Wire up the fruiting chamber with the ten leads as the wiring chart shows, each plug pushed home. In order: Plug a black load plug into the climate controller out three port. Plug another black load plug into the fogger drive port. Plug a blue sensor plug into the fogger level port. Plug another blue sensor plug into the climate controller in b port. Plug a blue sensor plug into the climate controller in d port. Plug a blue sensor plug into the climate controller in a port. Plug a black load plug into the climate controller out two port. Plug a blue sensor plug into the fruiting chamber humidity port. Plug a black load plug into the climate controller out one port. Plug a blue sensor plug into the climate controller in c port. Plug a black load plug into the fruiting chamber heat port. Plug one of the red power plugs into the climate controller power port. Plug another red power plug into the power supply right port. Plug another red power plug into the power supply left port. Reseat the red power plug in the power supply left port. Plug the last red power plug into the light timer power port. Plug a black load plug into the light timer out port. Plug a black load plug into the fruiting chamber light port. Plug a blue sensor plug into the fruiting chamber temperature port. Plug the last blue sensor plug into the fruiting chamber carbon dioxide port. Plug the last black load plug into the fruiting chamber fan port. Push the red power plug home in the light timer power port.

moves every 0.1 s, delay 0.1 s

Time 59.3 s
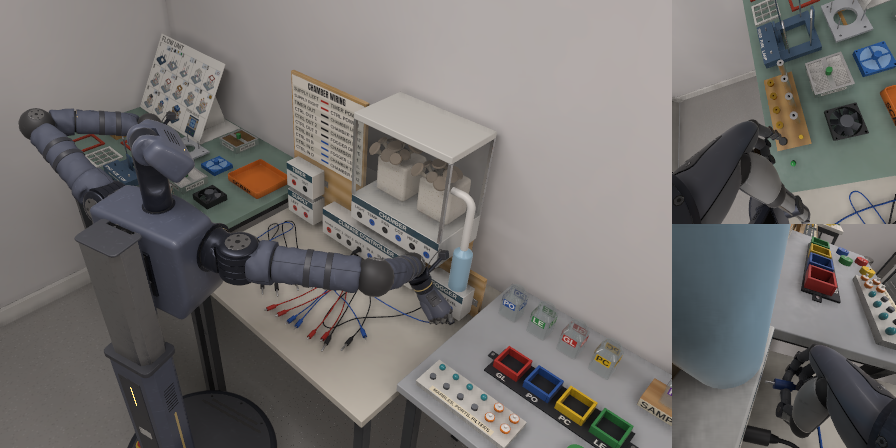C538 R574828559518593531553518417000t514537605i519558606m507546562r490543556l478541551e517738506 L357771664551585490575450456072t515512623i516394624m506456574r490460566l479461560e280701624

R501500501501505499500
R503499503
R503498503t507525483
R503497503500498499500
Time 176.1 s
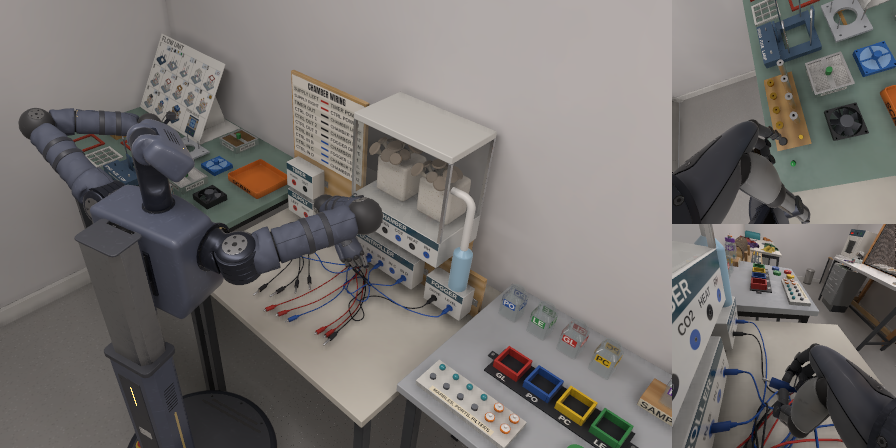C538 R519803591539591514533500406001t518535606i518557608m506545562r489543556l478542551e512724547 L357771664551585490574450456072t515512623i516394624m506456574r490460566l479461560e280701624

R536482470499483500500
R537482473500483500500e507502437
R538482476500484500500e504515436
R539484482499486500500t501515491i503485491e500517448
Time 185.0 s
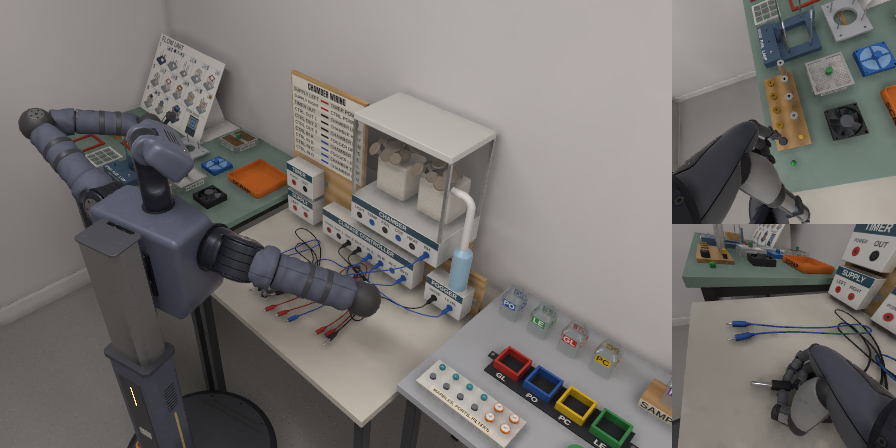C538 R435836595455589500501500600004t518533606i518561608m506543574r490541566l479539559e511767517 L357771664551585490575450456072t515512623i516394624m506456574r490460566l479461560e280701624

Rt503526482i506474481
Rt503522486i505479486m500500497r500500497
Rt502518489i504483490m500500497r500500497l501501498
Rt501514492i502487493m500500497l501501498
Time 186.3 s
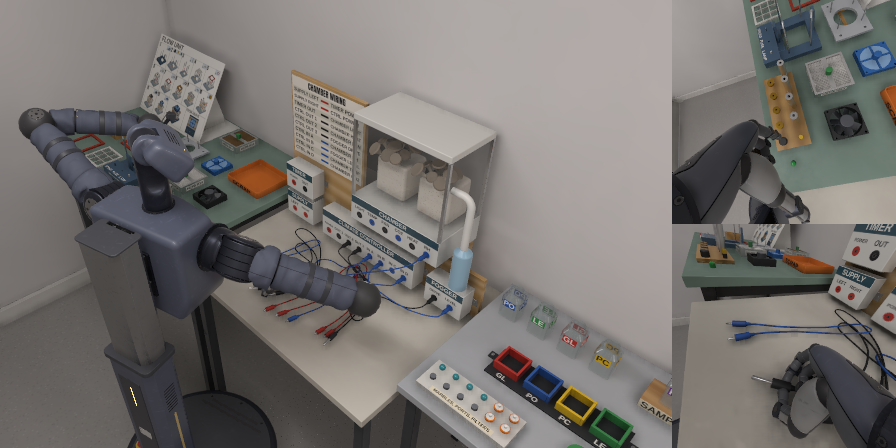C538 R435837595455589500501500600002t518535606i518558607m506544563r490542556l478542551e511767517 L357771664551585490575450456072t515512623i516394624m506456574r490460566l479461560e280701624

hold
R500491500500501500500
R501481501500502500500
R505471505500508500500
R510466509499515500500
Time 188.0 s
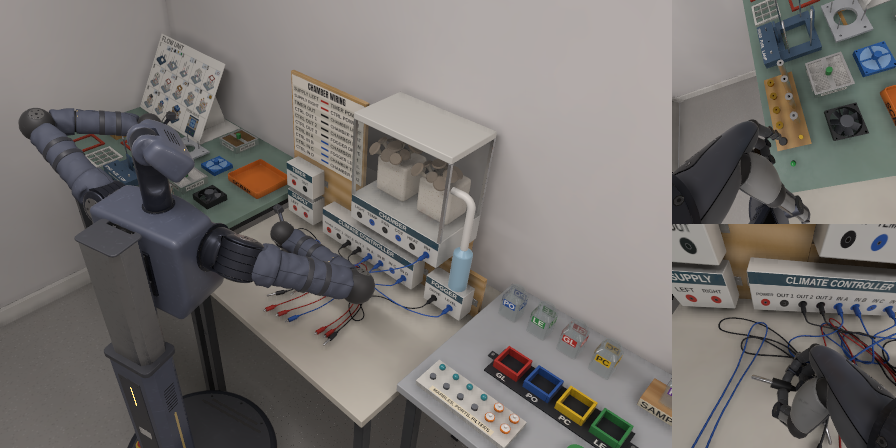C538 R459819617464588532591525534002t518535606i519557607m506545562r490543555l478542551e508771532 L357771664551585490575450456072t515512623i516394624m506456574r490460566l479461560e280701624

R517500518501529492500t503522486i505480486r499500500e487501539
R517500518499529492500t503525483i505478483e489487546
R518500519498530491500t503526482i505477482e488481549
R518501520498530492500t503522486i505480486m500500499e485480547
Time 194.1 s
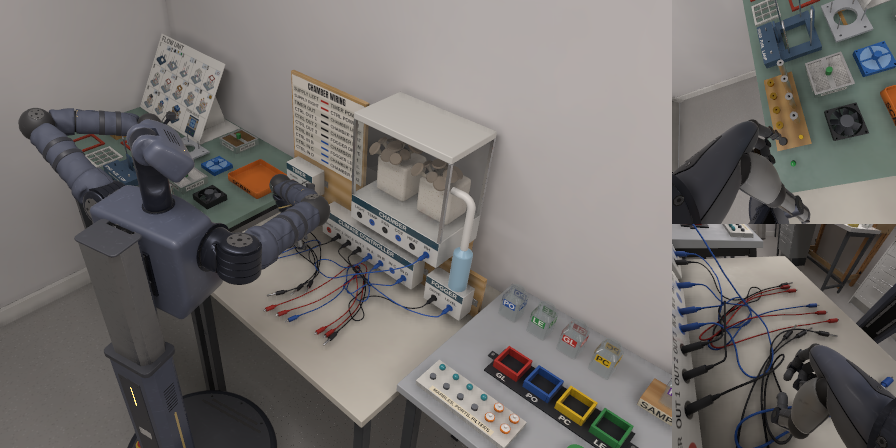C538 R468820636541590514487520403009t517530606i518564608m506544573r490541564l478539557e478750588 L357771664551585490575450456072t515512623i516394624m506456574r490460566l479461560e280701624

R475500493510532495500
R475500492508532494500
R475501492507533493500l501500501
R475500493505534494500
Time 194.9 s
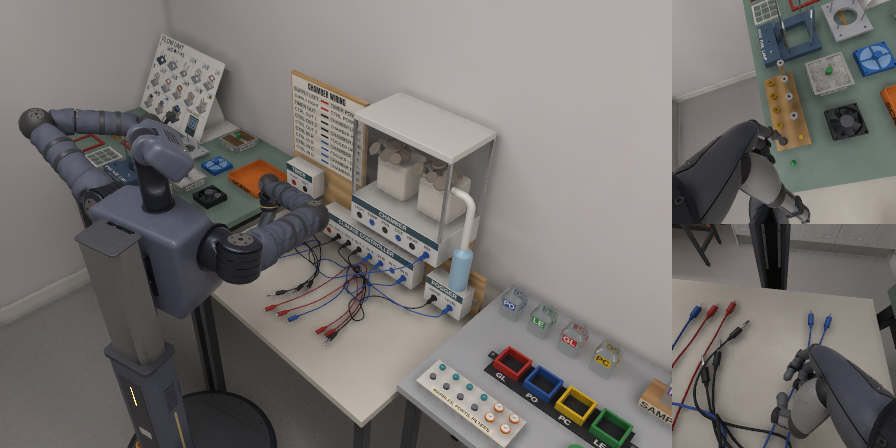C538 R447820629556581483423544455009t517530606i518564608m506544574r490541566l479539560e478755587 L357771664551585490575450456072t515512623i516394624m506456574r490460566l479461560e280701624

R478500492496532509500
R479500493497530514500
R480501493499529518500
R481501492501528520500
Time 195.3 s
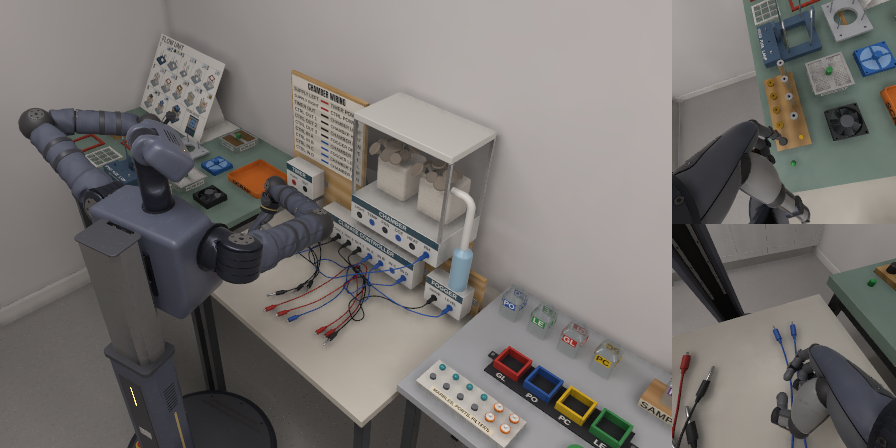C538 R435820624529584454406533501009t517530606i518564608m506544574r490541566l479539560e482760582 L357771664551585490575450456072t515512623i516394624m506456574r490460566l479461560e280701624

R481502491503529518500
R479505491504530515500
R478507491504529512500
R479507491503526508500
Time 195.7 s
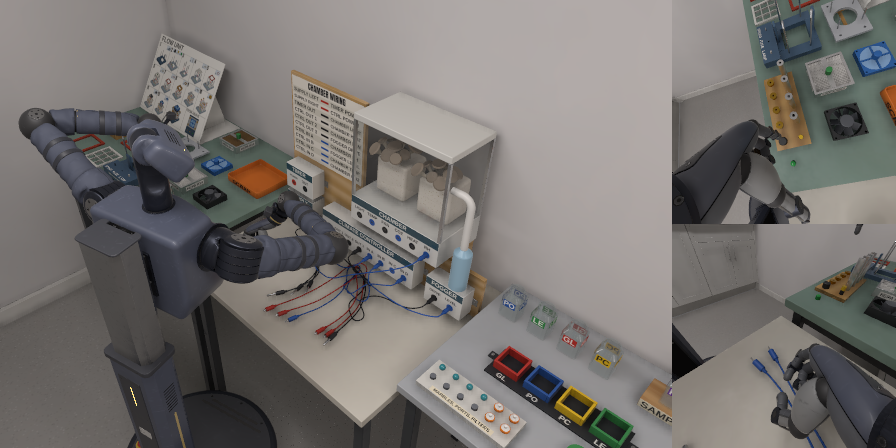C538 R426821621490588453408510538009t517530606i518564608m506544574r490541566l479539560e492770567 L357771664551585490575450456072t515512623i516394624m506456574r490460566l479461560e280701624

R483506492501521505500
R488505495500515502500
R494503498500508501500
R498501499
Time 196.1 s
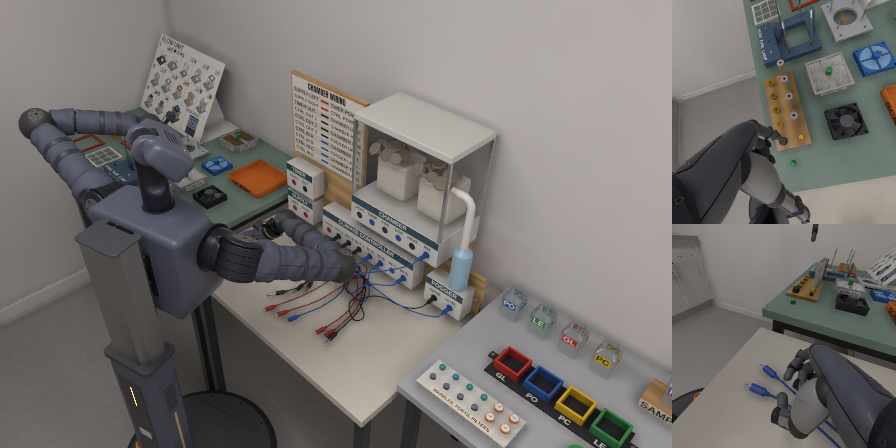C538 R417824618466587464427500568009t517530606i518564608m506544574r490541566l479539560e497775556 L357771664551585490574450456072t515512623i516394624m506456574r490460566l479461560e280701624

hold
hold
R496505494
R492511489500500499500
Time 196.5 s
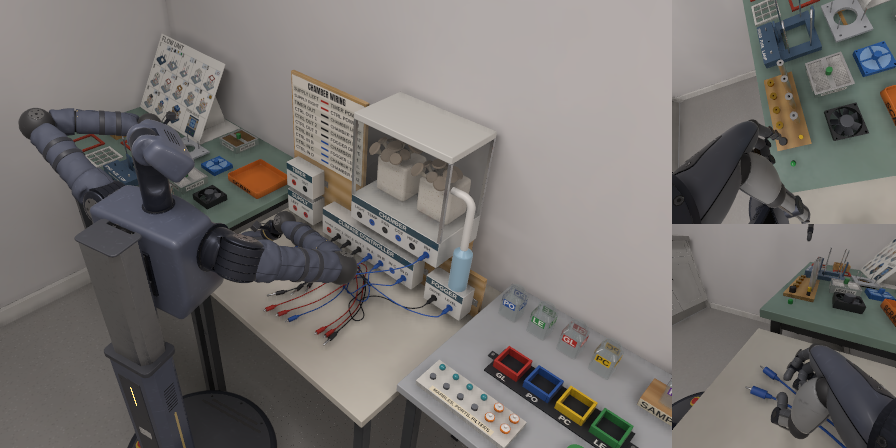C538 R415824618464587465430499571009t517530606i518564608m506544574r490541566l479539560e497775555 L357771664551585490575450456072t515512623i516394624m506456574r490460566l479461560e280701624

R491516486
R491518486
R493518490
R497517495
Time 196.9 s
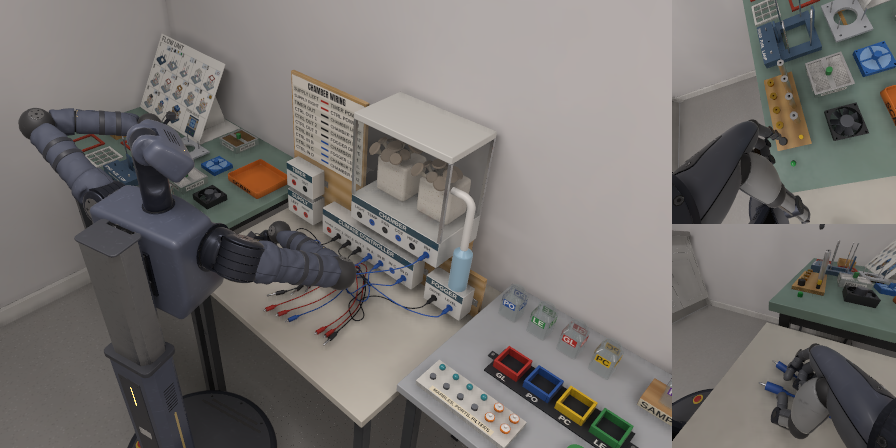C538 R411831612465587465430500571009t517530606i518564608m506544574r490541566l479539560e497778553 L357771664551585490575450456072t515512623i516394624m506456574r490460566l479461560e280701624

R499513498
R500509499
R500505500
hold
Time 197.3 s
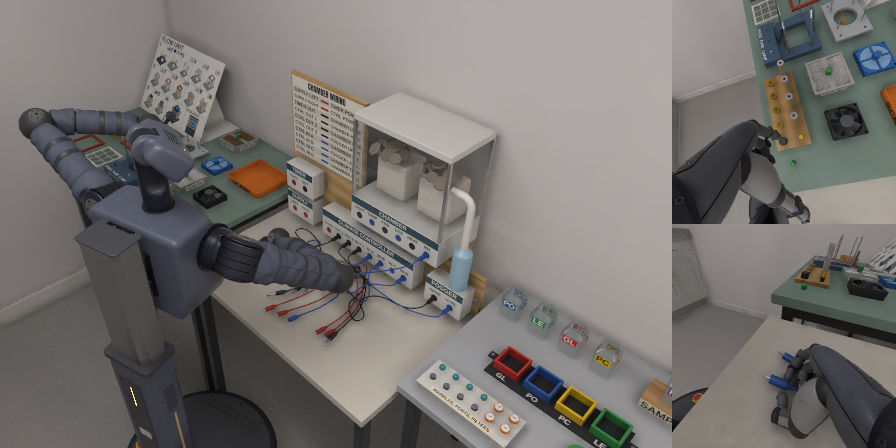C538 R411836611465587465430500571009t517530606i518564608m506544574r490541566l479539560e495781552 L357771664551585490575450456072t515512623i516394624m506456574r490460566l479461560e280701624

hold
Rt500504500i500496500
Rt500505500i500495500
hold
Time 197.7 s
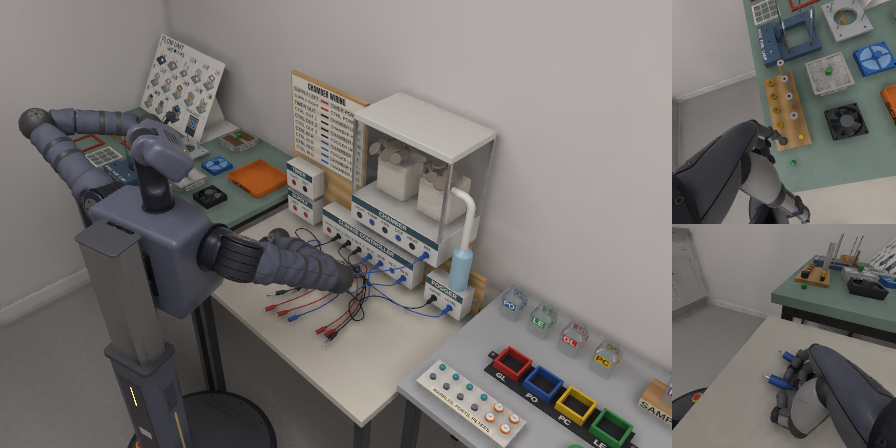C538 R411836611465587465430500571007t518531606i518562608m506544574r490541566l479539560e495781552 L357771664551585490575450456072t515512623i516394624m506456574r490460566l479461560e280701624

Ri501495500
Rt500502499i501495498r500500499
Rt501514492i503485491m500500498r500500497l500500498
Rt503524484i505477483m500500497
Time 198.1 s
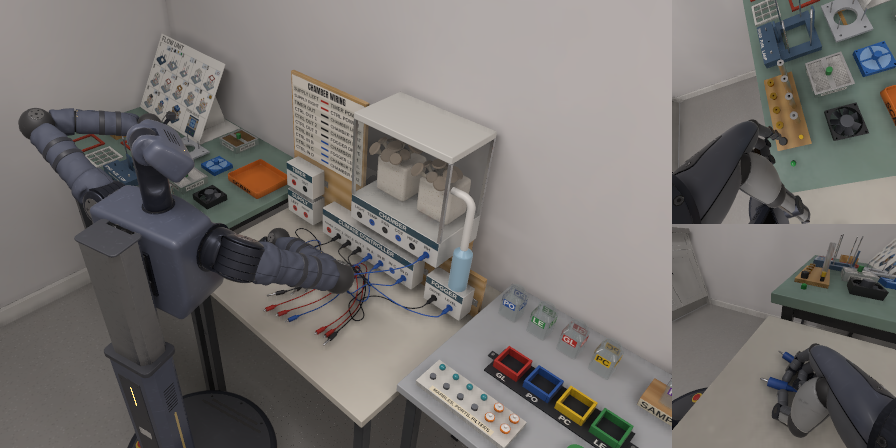C538 R411836611465587465430500571003t518534606i519558608m506544574r490541566l479539560e495781552 L357771664551585490575450456072t515512623i516394624m506456574r490460566l479461560e280701624

Rt503520488i504481487m500500497r500500497l501500497
Rt502515492i503485491m500500497r500500497
Rt501512494i502488493m500500497r500500497l501500497
Rm500500497r500500497
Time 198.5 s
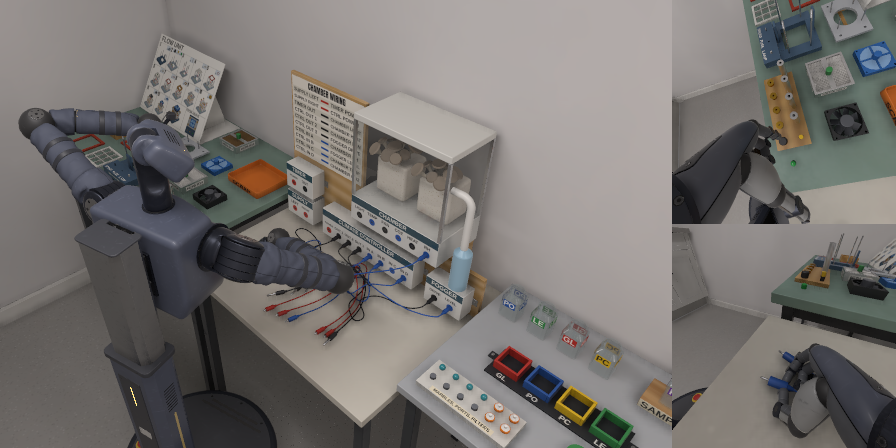C538 R411837611465587465430500571001t518535606i518558607m506544570r490541562l479539557e495781552 L357771664551585490575450456072t515512623i516394624m506456574r490460566l479461560e280701624

Rm500500497r500500497l500500498
Rm500500497l500500498
Rt502512493m500500497r500501497l500500498
hold
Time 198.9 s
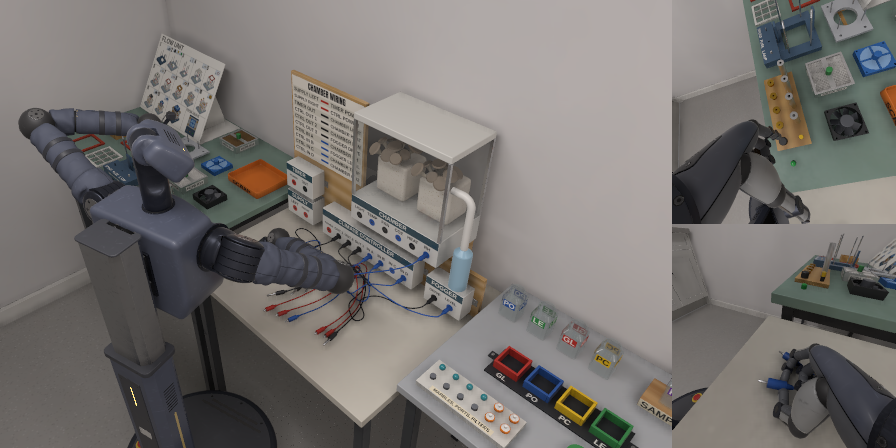C538 R411836611465587465430500571001t517535606i522557607m507544566r491540559l479540554e495781552 L357771664551585490575450456072t515512623i516394624m506456574r490460566l479461560e280701624

Rm500501497l500501498
hold
Rr499501499
hold
Rt503513493r499501499l500501499
hold
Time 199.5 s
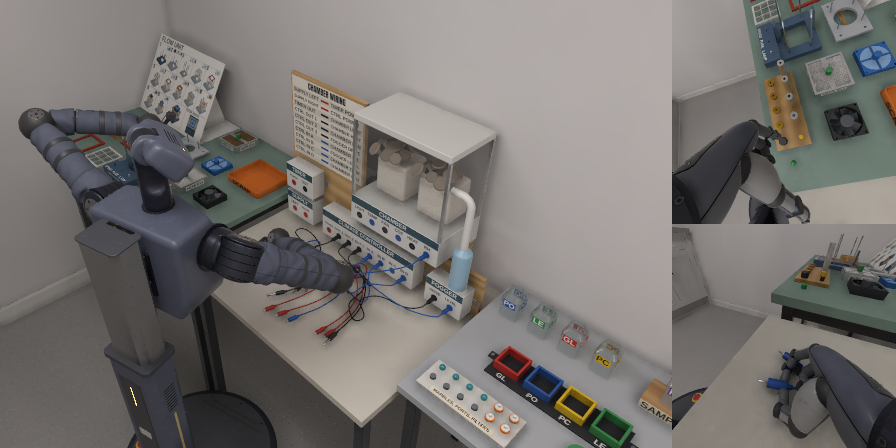C538 R411836611465587465430500571002t517535606i522557607m507545563r490542557l479541551e495781552 L357771664551585490575450456072t515512623i516394624m506456574r490460566l479461560e280701624

hold
hold
hold
hold
R500491499
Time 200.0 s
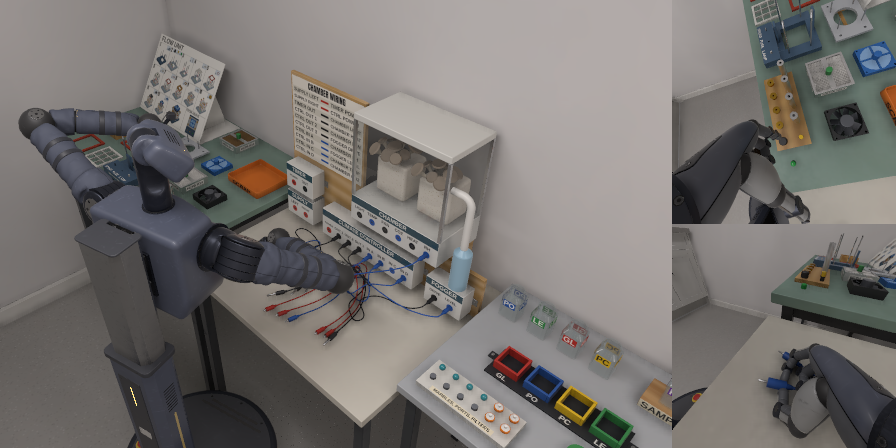C538 R411836611465587465430500571001t518535606i522557607m507545563r490542556l478541551e495781552 L357771664551585490575450456072t515512623i516394624m506456574r490460566l479461560e280701624

R502481499500498500500
R508470499500493500500
R516465499499487499500
R525464498499480498500t504514492i499486492r500501500
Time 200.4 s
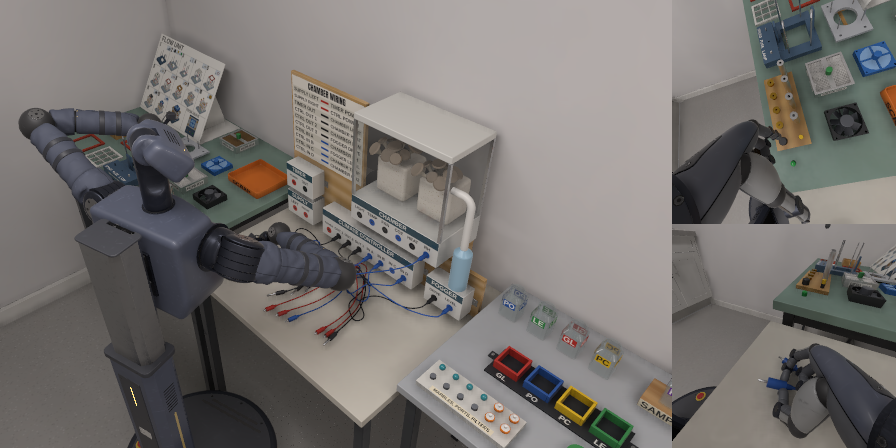C538 R413829611467587464427500568001t518535606i522557607m507545563r490542556l478541551e497777553 L357771664551585490575450456072t515512623i516394624m506456574r490460566l479461560e280701624

R532467496500474498500t505517490i500483490
R536475495500470498500t505520488i501481488
R538484495499469498500t503522485i504480486
R538490496499469498500t502524483i505478483
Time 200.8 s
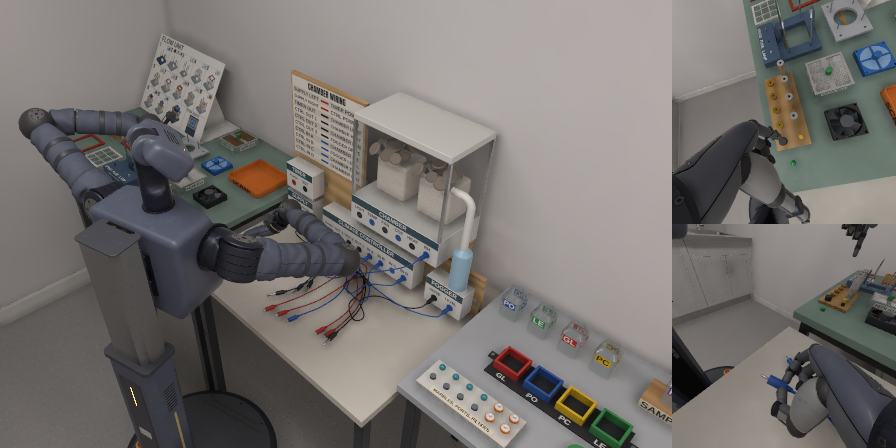C538 R424816609481588456410502543001t520535606i518557608m507545563r490543556l478541551e499769558 L357771664551585490575450456072t515512623i516394624m506456574r490460566l479461560e280701624

R538494496500469498500t502526481i506476481
R538498495501469498500
R538500494501468498500
R539500494501468498500t502525482
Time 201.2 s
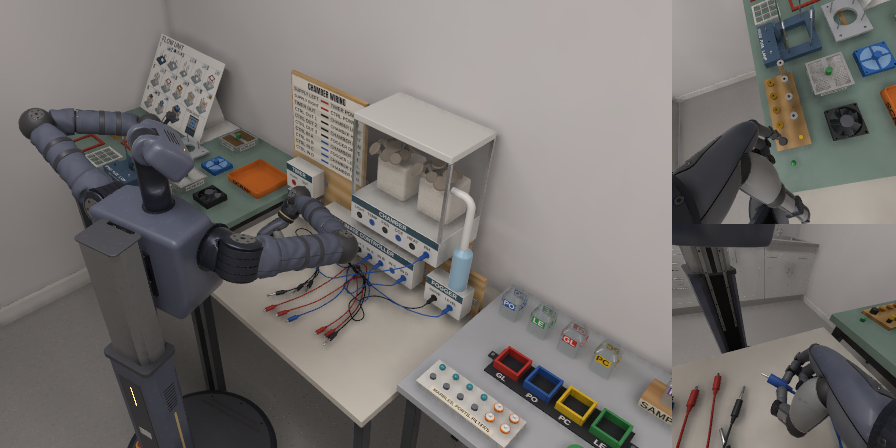C538 R444812607508588453400505493000t521536605i518557608m507545563r490543556l478541551e498763564 L357771664551585490575450456072t515512623i516394624m506456574r490460566l479461560e280701624

R538501494501469498500e500479510
R538501494501469498500e502468512
R539500494501469498500e503463510
R539499494502469498500e504465505
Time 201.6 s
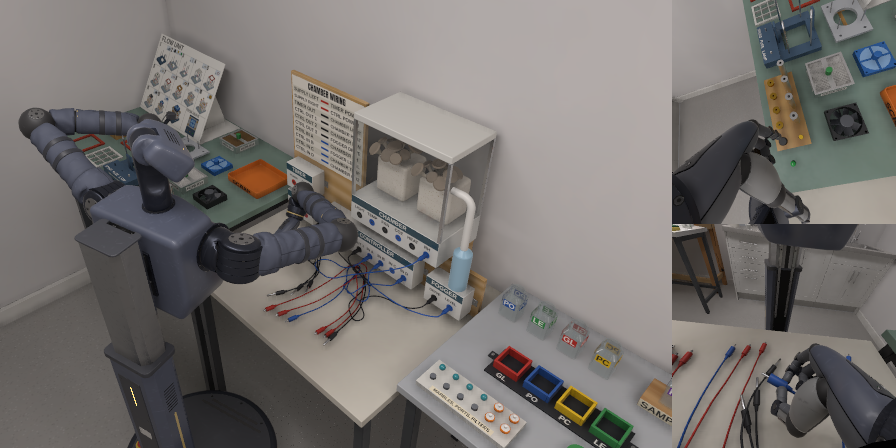C538 R459813605527589462411507454000t521536605i518557608m507545563r490543556l478541551e498754569 L357771664551585490575450456072t515512623i516394624m506456574r490460566l479461560e280701624

R538499494502469499500e503464504
R538500494502469500500e504465500
R539500494502470500500e507474493
R539499493502470500500e511484486
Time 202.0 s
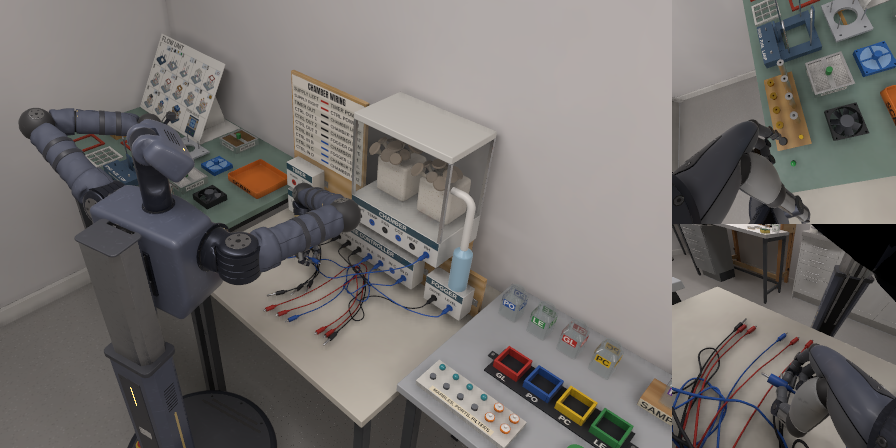C538 R476812603542589481442510419000t521536605i518557608m507545563r490543556l478541551e500739570 L357771664551585490575450456072t515512623i516394624m506456574r490460566l479461560e280701624

R539499493501469500500e512487483
R539500493501469500500
R539500494502470500500i506475480
R539501494502470501500
